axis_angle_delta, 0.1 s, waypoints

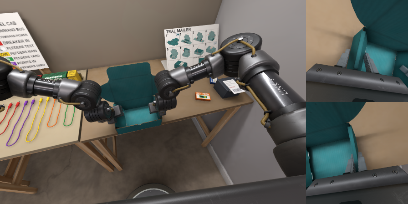R 532 -79 46, 45 6 -89, 14 -99 0, 9. L 519 138 44, 48 -13 -87, 14 -96 22, 44. Base. Camera 126 -9 610, 63 -7 -77, -11 -99 0

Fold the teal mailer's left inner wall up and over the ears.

right position: 0.0 0.1 -0.1; rotation: 0.61 0.37 0.70 0.3; gripper: 0.6
left position: 0.0 0.4 -0.3; rotation: 0.99 0.17 0.02 5.9; gripper: 2.1
base: 0.0 0.0 0.0
